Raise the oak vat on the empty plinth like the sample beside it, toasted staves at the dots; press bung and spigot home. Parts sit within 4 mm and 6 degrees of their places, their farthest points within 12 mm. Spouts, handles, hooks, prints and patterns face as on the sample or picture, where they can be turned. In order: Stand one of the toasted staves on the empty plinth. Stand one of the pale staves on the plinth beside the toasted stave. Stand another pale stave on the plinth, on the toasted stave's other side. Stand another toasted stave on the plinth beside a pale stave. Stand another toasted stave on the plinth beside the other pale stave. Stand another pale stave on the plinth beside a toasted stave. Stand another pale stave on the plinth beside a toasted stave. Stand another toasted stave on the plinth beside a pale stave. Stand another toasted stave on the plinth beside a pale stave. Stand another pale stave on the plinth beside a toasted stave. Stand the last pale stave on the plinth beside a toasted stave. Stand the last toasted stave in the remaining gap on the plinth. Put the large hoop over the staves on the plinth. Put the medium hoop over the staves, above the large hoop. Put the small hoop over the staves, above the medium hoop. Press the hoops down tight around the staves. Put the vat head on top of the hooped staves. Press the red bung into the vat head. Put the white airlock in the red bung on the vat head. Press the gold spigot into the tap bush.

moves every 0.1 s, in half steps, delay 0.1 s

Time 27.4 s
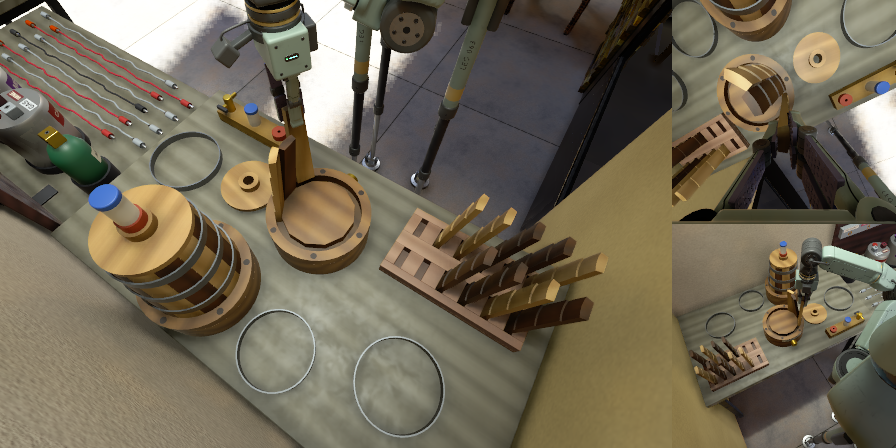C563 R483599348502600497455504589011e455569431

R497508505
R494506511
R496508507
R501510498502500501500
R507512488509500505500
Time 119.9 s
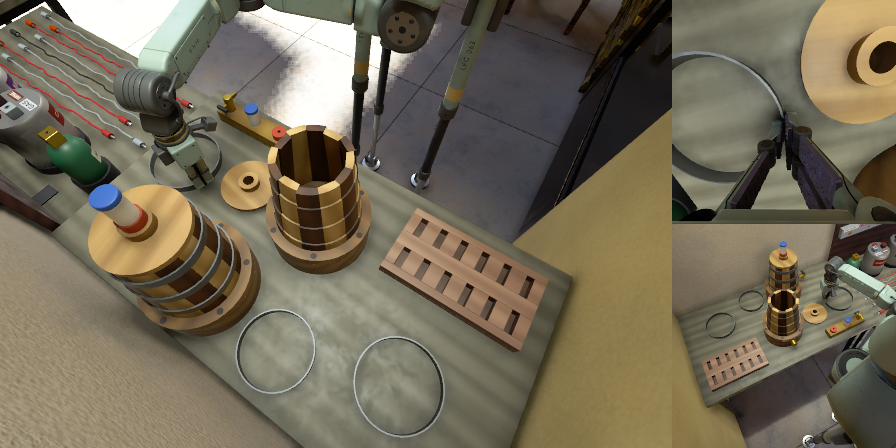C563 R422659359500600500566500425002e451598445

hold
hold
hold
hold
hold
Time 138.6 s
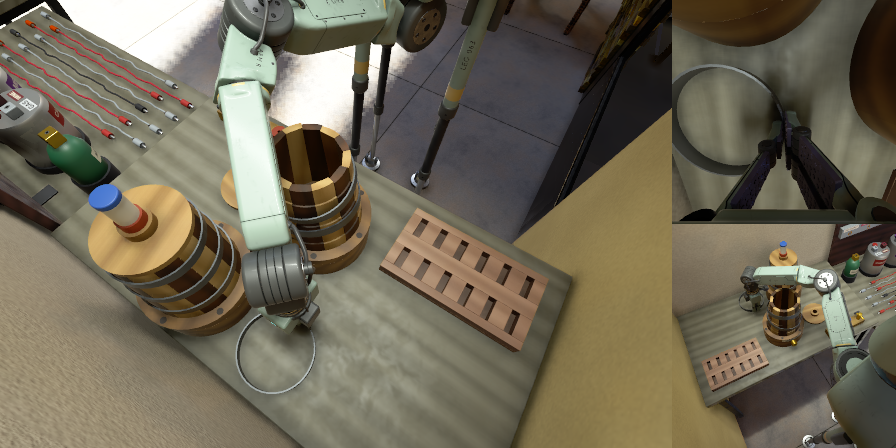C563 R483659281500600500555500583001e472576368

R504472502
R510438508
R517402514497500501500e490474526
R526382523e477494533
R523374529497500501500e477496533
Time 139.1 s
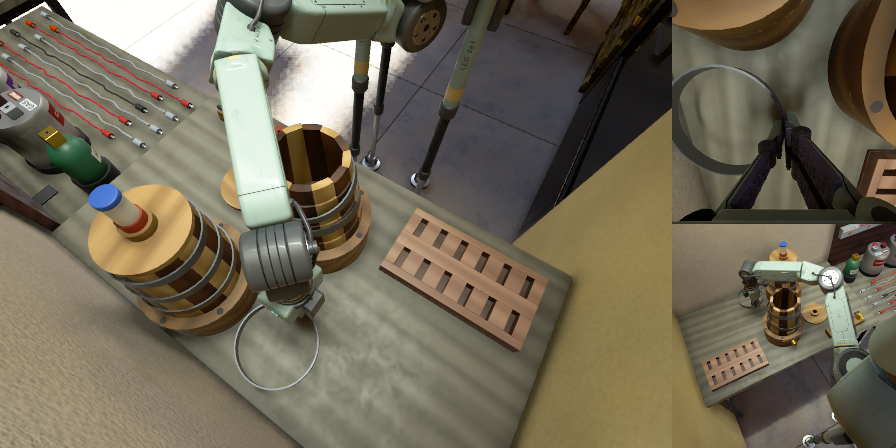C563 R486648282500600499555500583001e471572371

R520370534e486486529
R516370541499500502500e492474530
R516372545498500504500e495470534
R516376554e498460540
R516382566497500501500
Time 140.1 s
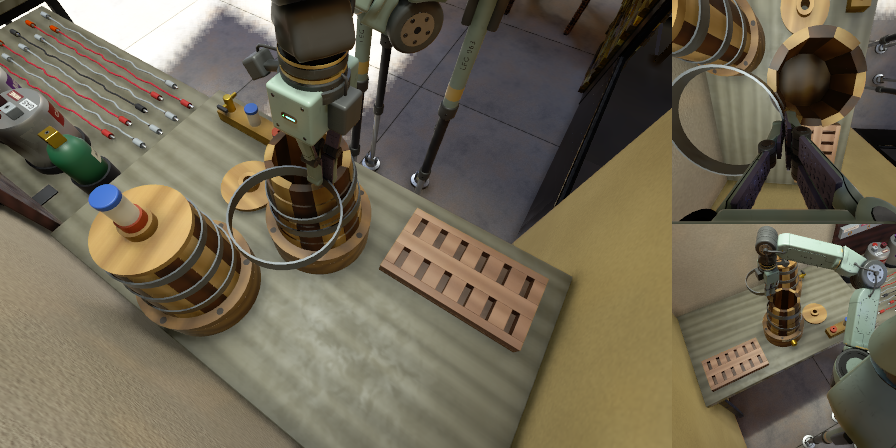C563 R496590318496600494555507583001e466555399

R520510630e477512608
R516516607500500500500e483516589
R514514578
R508510543
hold
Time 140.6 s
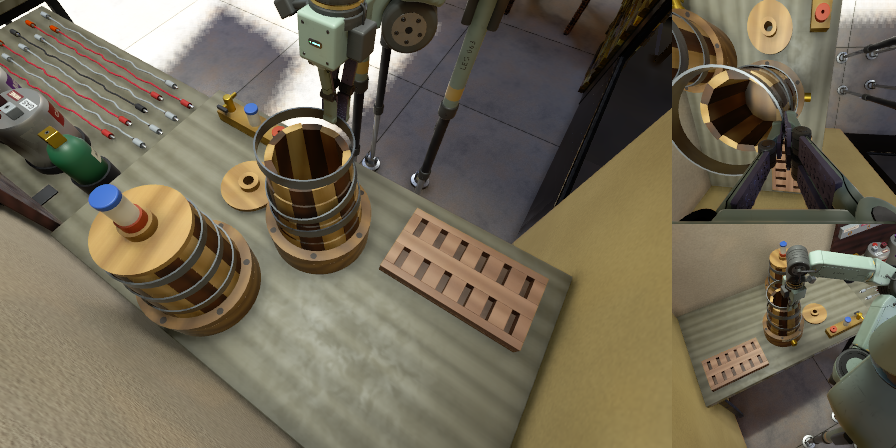C563 R500593345495600492555509583001e460558424

hold
hold
R502520501496500503500
R503538499496500503510
R503530499
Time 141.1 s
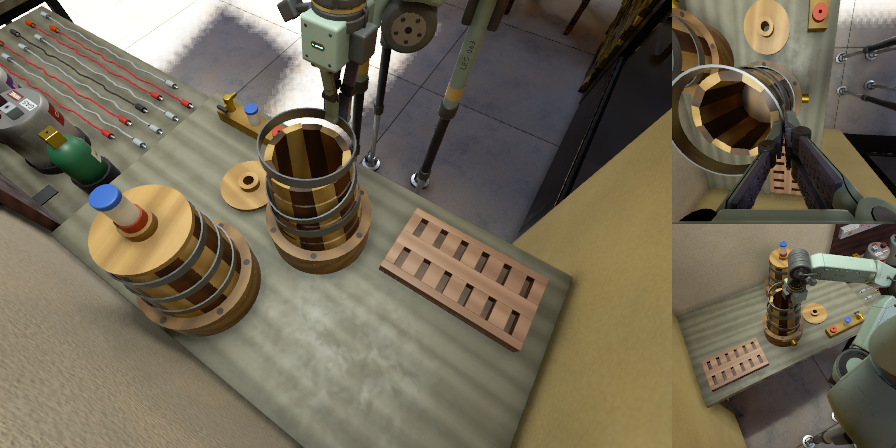C563 R501596345495600492555510583001e460558425

R501512498499500502505
hold
hold
hold
hold
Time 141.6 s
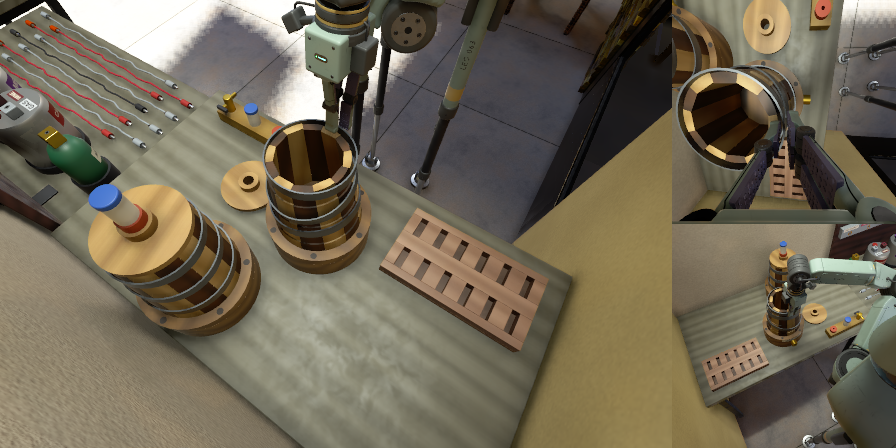C563 R501599345494599491555511583008e460559426

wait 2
R501478503
R497462505499500497540
R480468498500500496540
R458488488499500493540
R429500479498500487540
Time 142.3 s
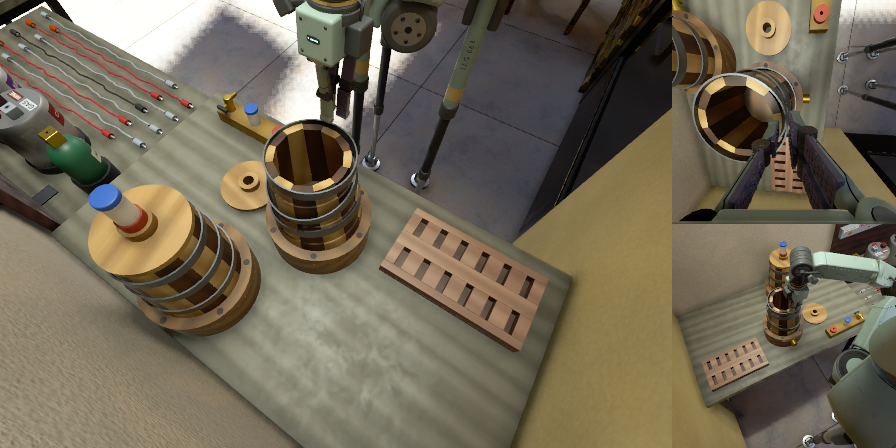C563 R498593345496600491555509583015e460558427

R407502474498500483536e474552502
R394502469499500481500
R393504466499498481500
R411502471497498485500
R437502481499500490500
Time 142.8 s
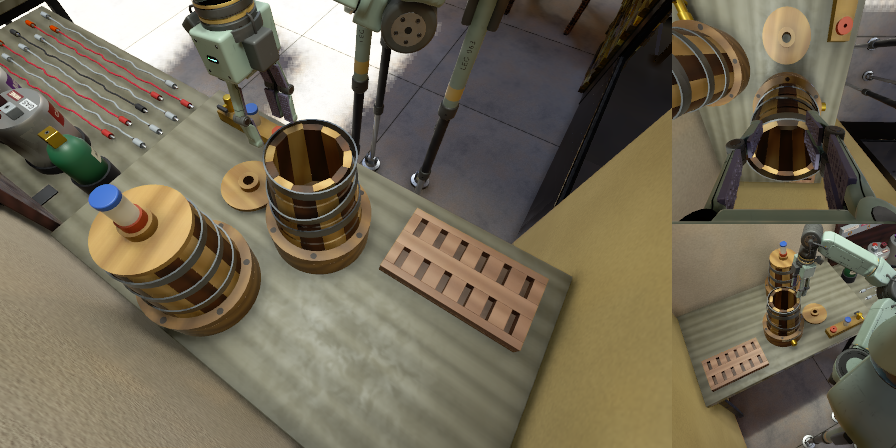C563 R473593338513599490555501583055e455570426

R467502489
hold
R500500500499500502500
hold
hold
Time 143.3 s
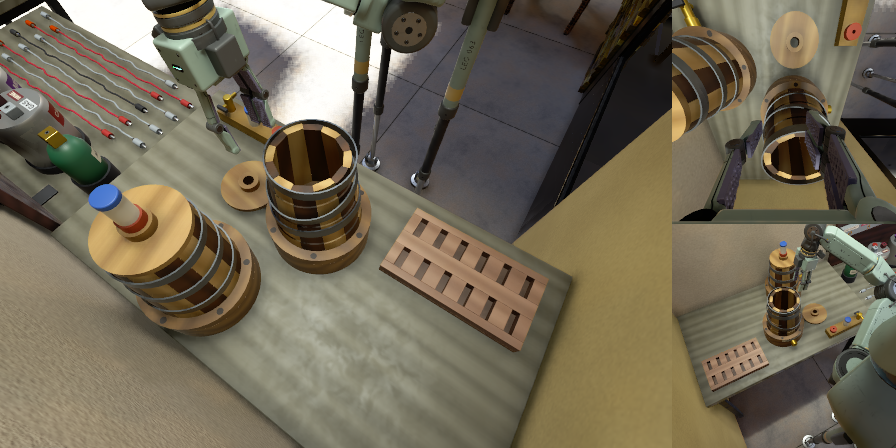C563 R468594336516598489555500583055e454572424

hold
R496504491500490500500
R494510483500478500500
R494514478501474498500e499502477
R495518481500478500500e503492486
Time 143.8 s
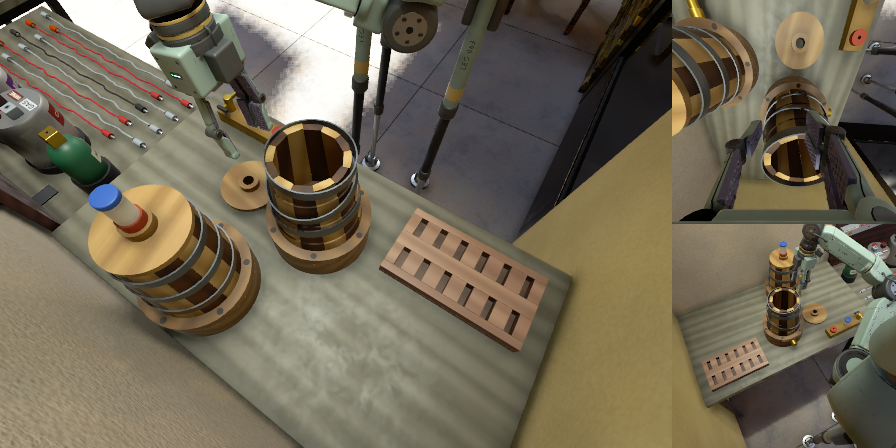C563 R467594334516598490549500587055e453573422

R501542487e498504499
R508568490500496500500e492526507
R507556495
R500536496499500502500
hold
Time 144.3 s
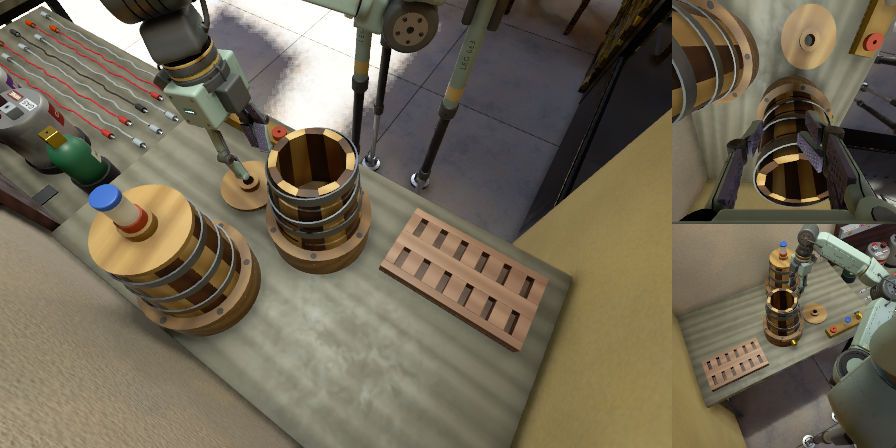C563 R468604331519598493540499592052e453575420

hold
R492500502500504504500
R486490508502510505500
R492496527505526512500
R503506545511544522500
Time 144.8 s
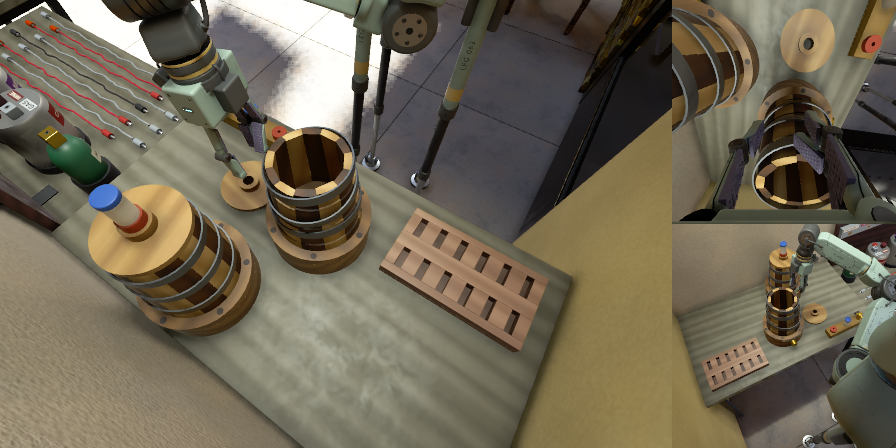C563 R466604332517598493542499591050e453574422

R514516553519558527500
R521520553522564526500
R526516532517548519500e521454503
R526520507510526510500e503490481
R517550498507512504500e489520483
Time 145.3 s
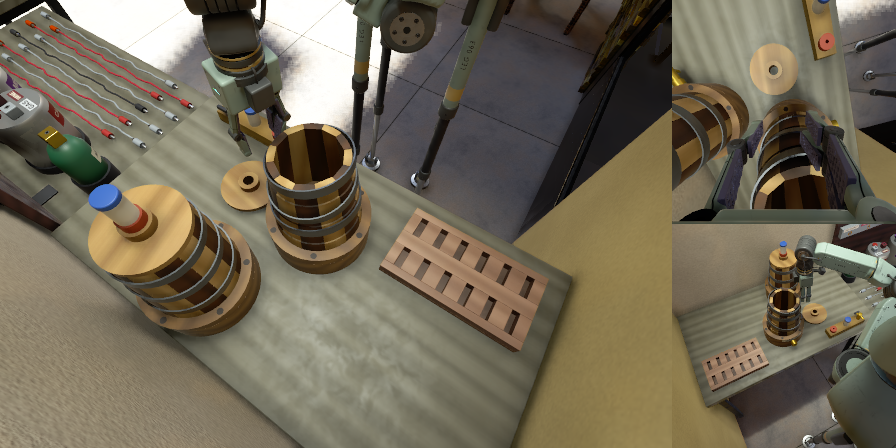C563 R470607344496600504577500563053e459562429

R507578504e483536498
R503560504
R502540496
hold
hold
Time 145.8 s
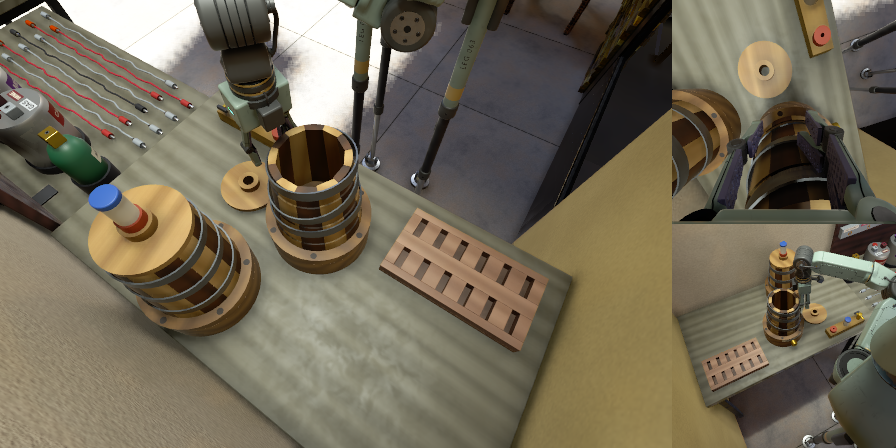C563 R472616345497600507580498560052e456566428

R493506496
R485492498499500506500
R477494496495490504500
R475504488492476498500
R473516467487456491500
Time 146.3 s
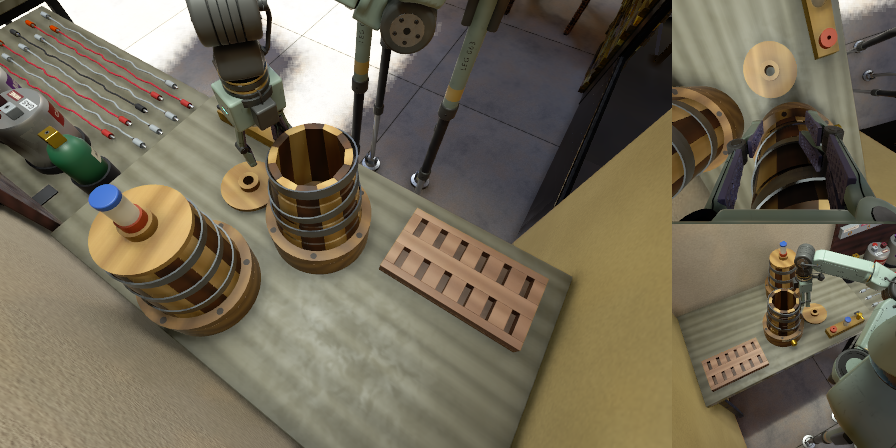C563 R469615344497600505577499564053e456567429

R469528444484436484500
R472538427484422480500
R482532426488422477500
R493526439492438482500
R502526460495460488500
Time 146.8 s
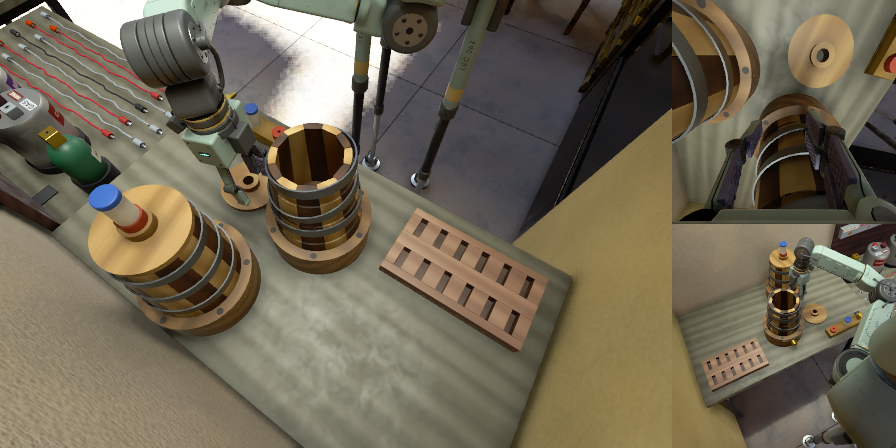C563 R463622329515599496528499596055e450582421

R508548477496480495500
R510568490498492499500e493544496
R509554496
hold
hold
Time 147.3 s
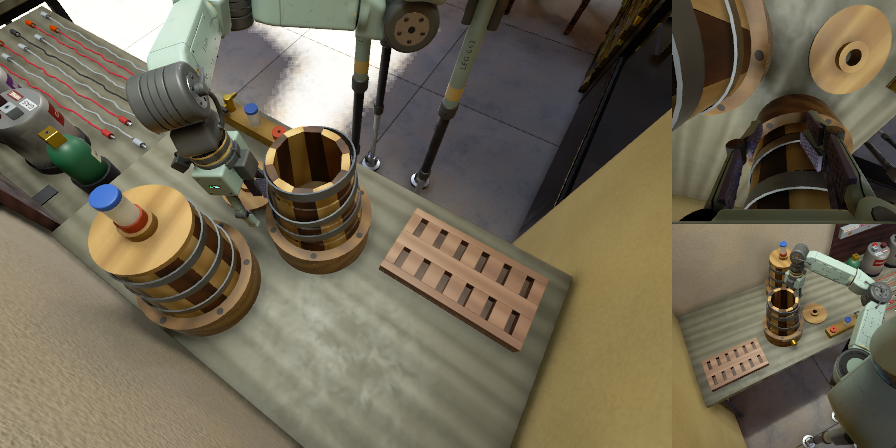C563 R464632326520598498514499599054e449591415

hold
R494500494
R486480497
R487452499e505466507
R496422503e512434507
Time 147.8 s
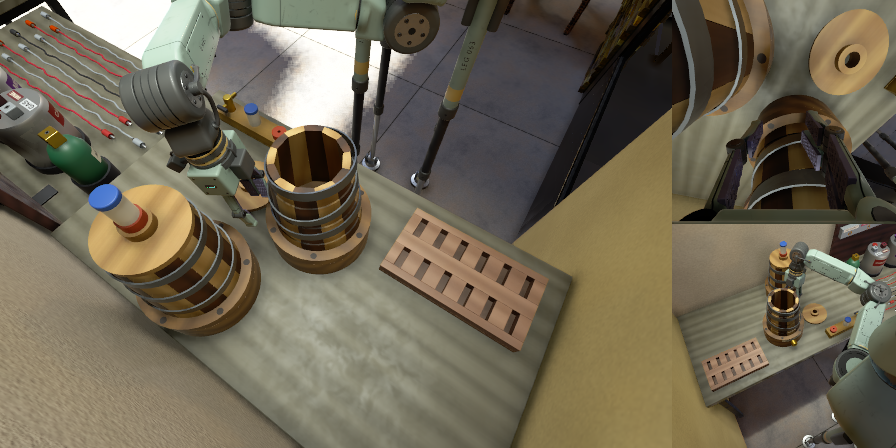C563 R463631325520598498514499599053e449590414

R504394502e518422501
R507380499
R508386498500498500500
R510406499499492502500
R521436500501474503500
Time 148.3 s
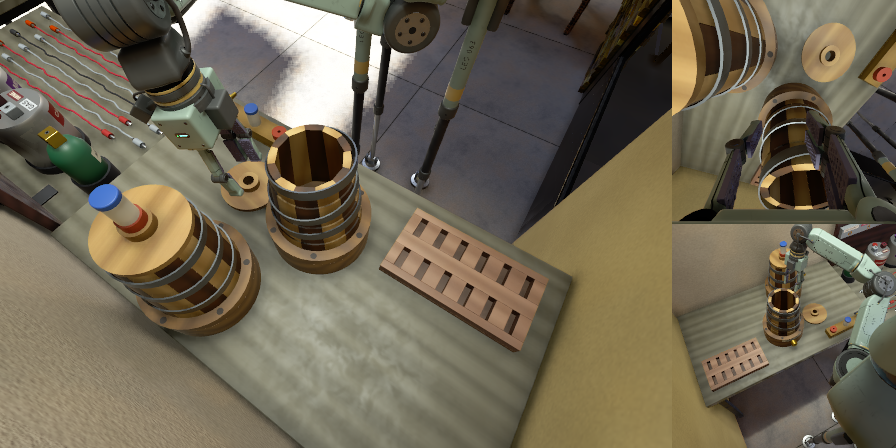C563 R464602325519598497514500599055e454573413

R534464501502452505500
R551484499500426509500
R564486499496404511500e510490469
R572486501494390511500e514482471
R572488501495388509500e512488470
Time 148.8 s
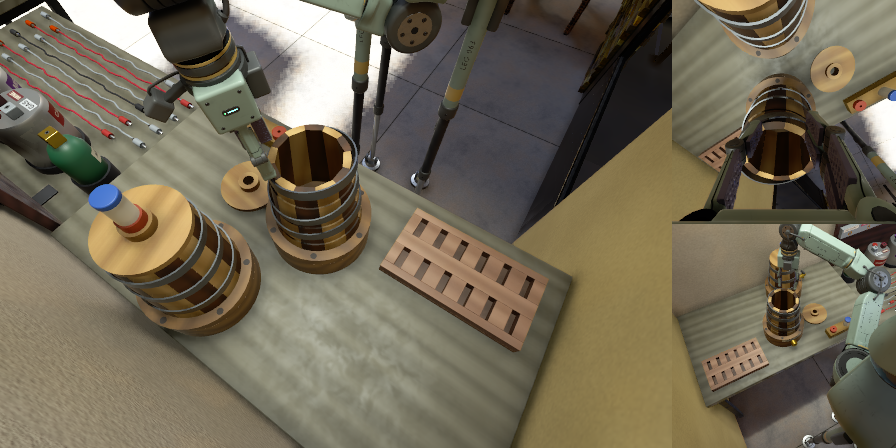C563 R476594325510599505454501589055e457568406

R572492498495388504500e515484474
R574494498497386501500e513490468
R576496499500388500500e513498459
R573498499503388499500e516492459
R572502498507388499500e521492454
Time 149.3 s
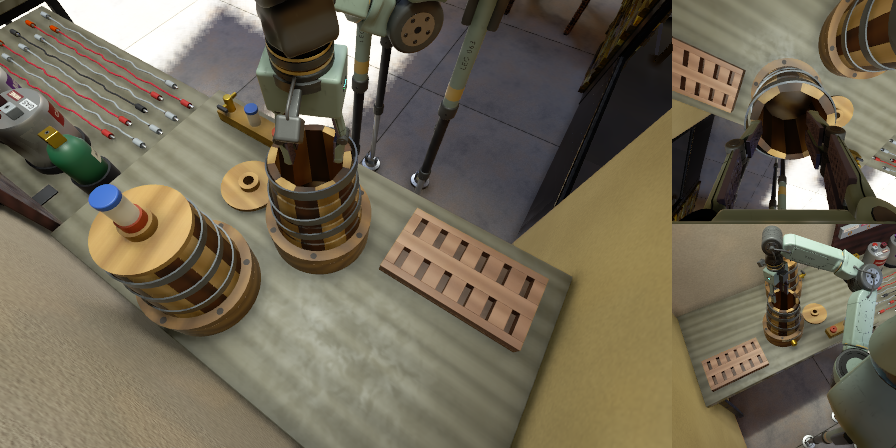C563 R496592325500600508400500506055e460565397

R573502499510390503500e525490450
R571506500511394506500e528486454
R566504500510398508500e530480462
R551504499508420507500e525484471
R533504498505446503500e515492481
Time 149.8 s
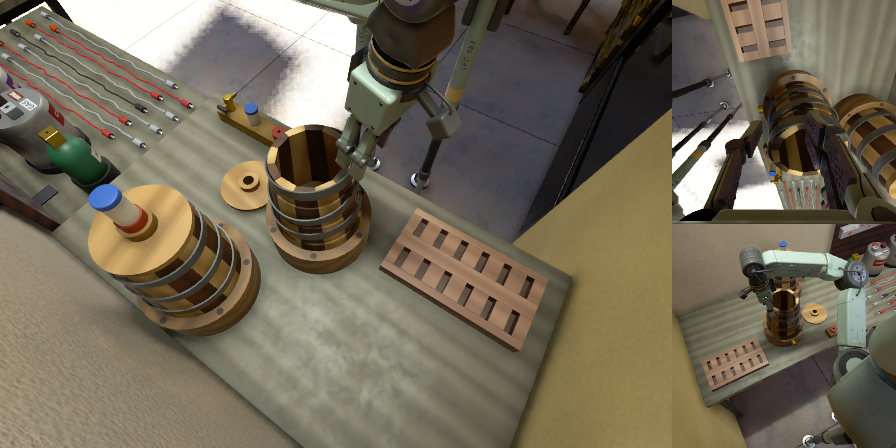C563 R512593325488599510432499427055e467561386

R516502500502472501500
hold
R500500500500500500500
hold
R501504498
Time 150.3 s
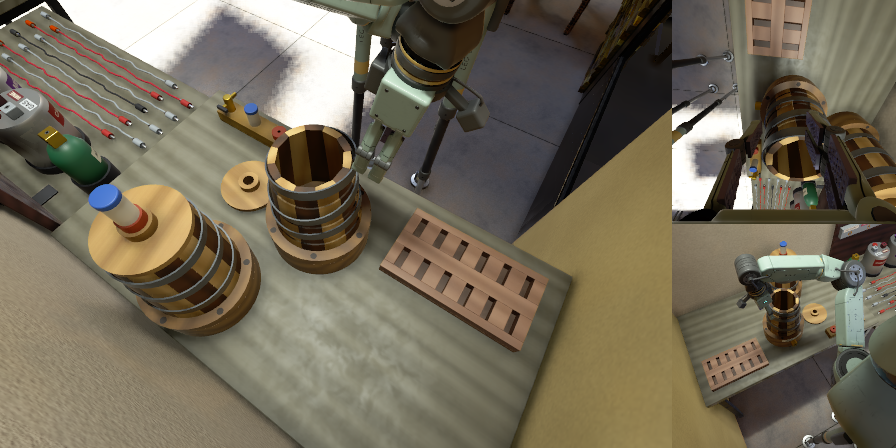C563 R517593325483598509452500412055e469560383

R509520496
R518544492
R516572491
R511594492
R506598497
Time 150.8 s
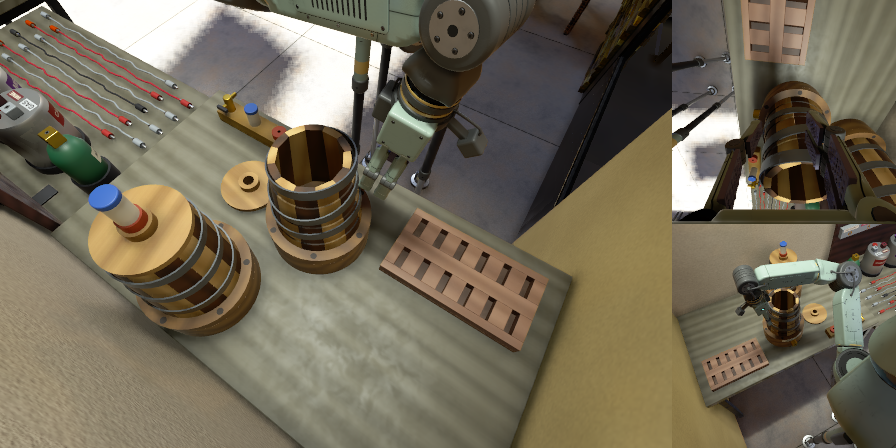C563 R520605323483598509452500412055e469563381

R503588499
R494564503
R484548507
R490562506
R499584502
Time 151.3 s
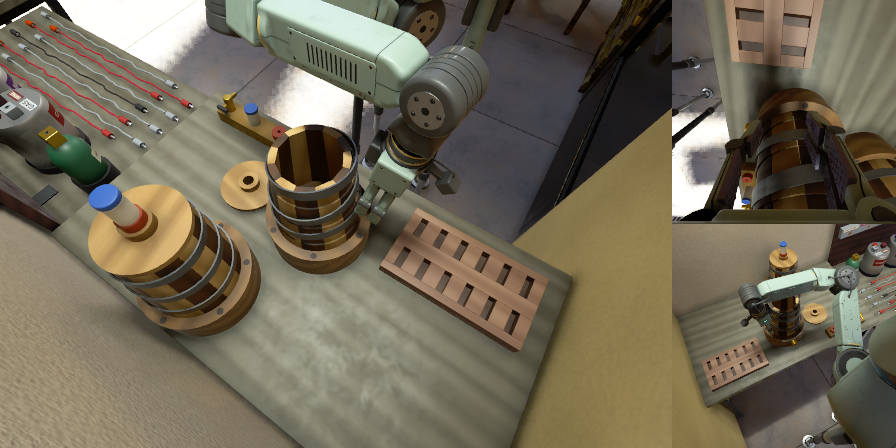C563 R519622324483598509452500412055e465572380

R503566499
R498534499
hold
hold
R509498505505500496500
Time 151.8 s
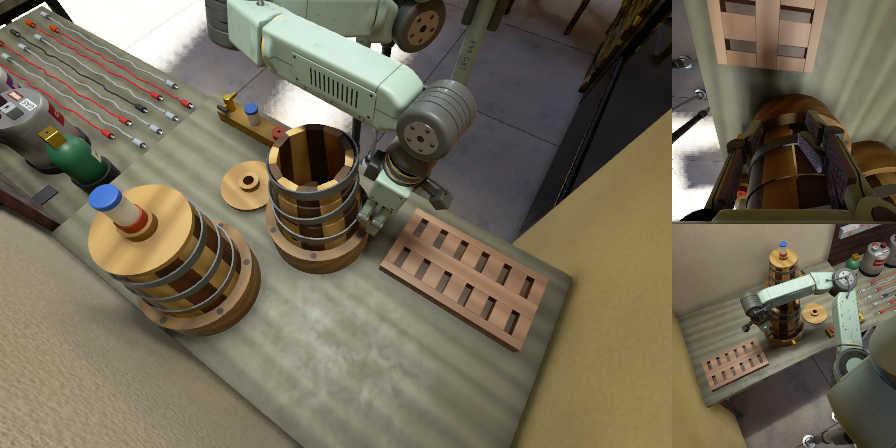C563 R519633323481598507453498412053e463577379

R516482504503496495500
R515464515500484491500
R506446531498468487500
R495426554497448485500e470482570
R487412568496434482500e466486586
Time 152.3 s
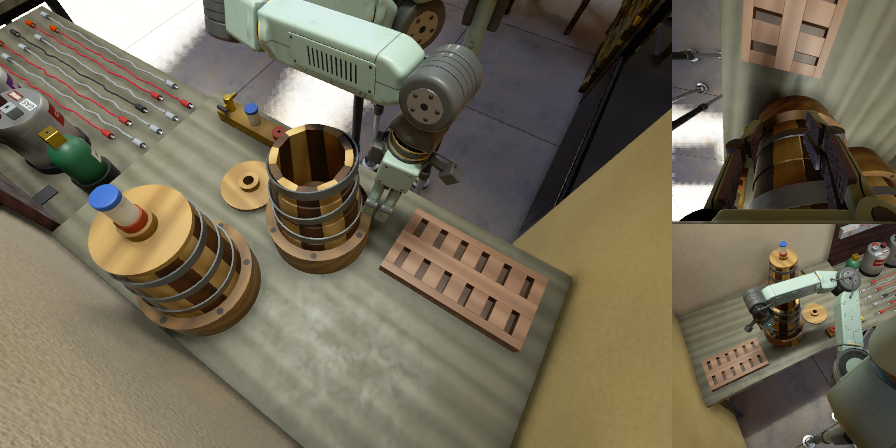C563 R521626326486599505464500407054e462576382

R481416567499432481500e471486589
R476430555502440483500e479486580
R469456535503458490500e488486562
R468488517502478492500e492492548
R480544503504490489500e485526528
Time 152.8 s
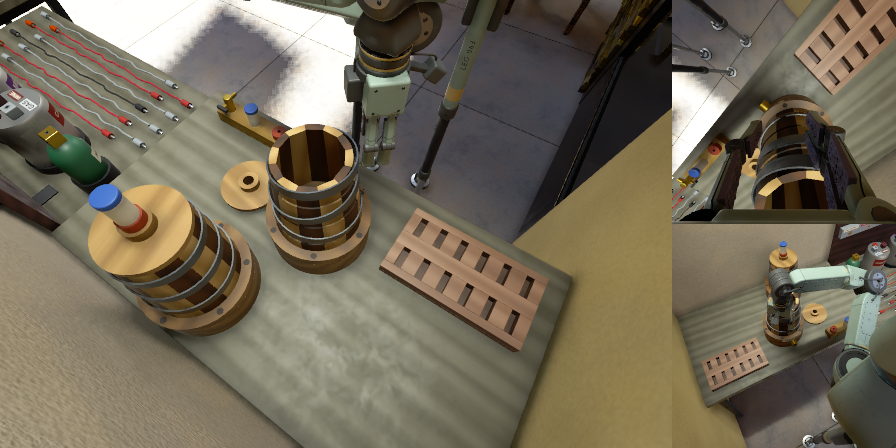C563 R515607341499600499518499402055e456572403

R495584497505498482500
R499572497505500487500
R496534498
hold
R496504498
